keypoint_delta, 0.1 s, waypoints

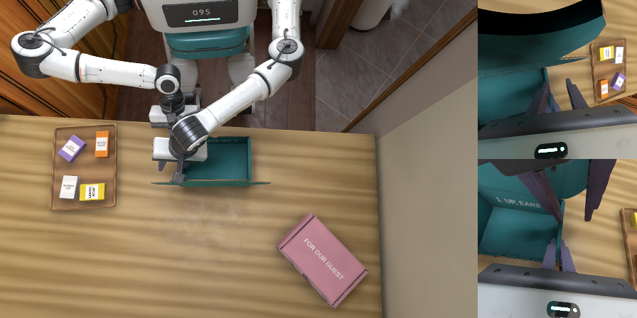R -173 947 230, 0 84 -54, -100 0 -1, 9. L -191 889 176, -35 93 -10, -94 -35 -1, 44. Base. Camera 983, 1 98 22, 100 -1 0

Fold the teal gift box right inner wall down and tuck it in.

R499512495499501502508501501 L498527498499500502508502502 B500500500
